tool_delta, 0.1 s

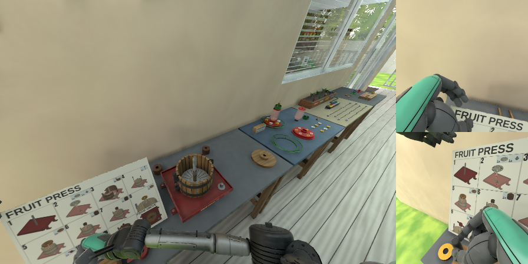R -339 536 68, -50 65 -58, -75 1 66, 6, tips 15 30 125, 16 57 126, 6 44 74, -10 40 66, -21 39 60. L -540 371 159, 45 65 61, 81 -1 -59, 28, tips 15 -25 124, 24 -68 126, 6 -68 125, -10 -40 66, -22 -39 59. Base. Camera 676, 0 58 81, 100 0 0

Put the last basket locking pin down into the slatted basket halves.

R500500500500500500494t501509497i502491496m500500497r500500497l500500498 L500500500500500500501t499501500i500500500m499500500r500500499l501500499 B500500500
